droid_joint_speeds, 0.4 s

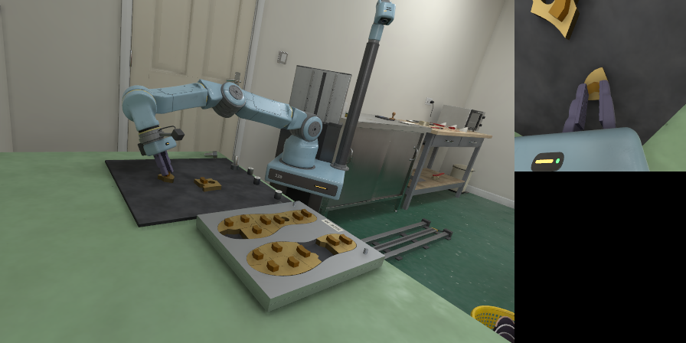R joints 41 76 44 33 -54 112 28, 671 -279 37, -4 47 -88, 100 9 0, 17. Torso joints 402. Camera 1356 172 336, -92 -25 -31, -31 94 17

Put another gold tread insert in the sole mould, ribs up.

[-0.03, -0.17, 0.06, 0.05, -0.27, 0.39, -0.45, 1.00, 0.002]
